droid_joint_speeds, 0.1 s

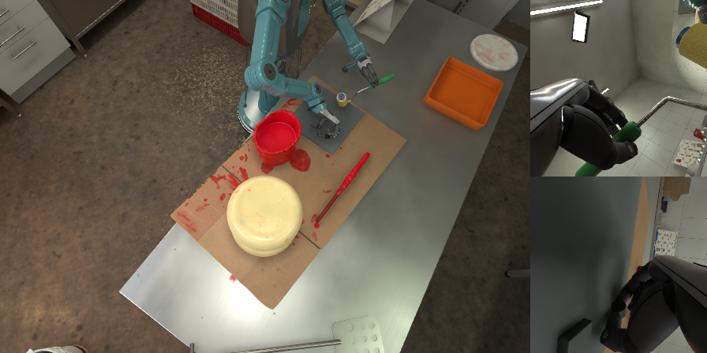R joints 52 80 -91 115 -7 -60 53, 417 -499 17, 17 -71 -68, 97 24 0, 6, tips 17 31 107, 18 60 108, 7 43 74. L joints 39 -12 -53 54 -5 25 -2, 524 -234 136, 70 -66 -26, 15 50 -85, 16, tips 16 -29 124, 22 -59 125, 4 -60 125. Torso joints 369. Base. Camera 336 -1195 1160, -9 35 -93, 94 35 4

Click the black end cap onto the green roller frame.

[0.00, 0.00, 0.00, 0.01, 0.00, -0.01, 0.00, 0.98, 0.004, 0.023, -0.005, 0.005, -0.020, -0.010, 0.000, 0.000, -0.016, 0.00, 0.01, 0.00, 0.01, 0.00, 0.00, 0.00, 0.99, 0.000, 0.000, 0.000, 0.000, 0.000, 0.000, 0.000, 0.000, 0.000, 0.000, 0.000, 0.000, 0.00]
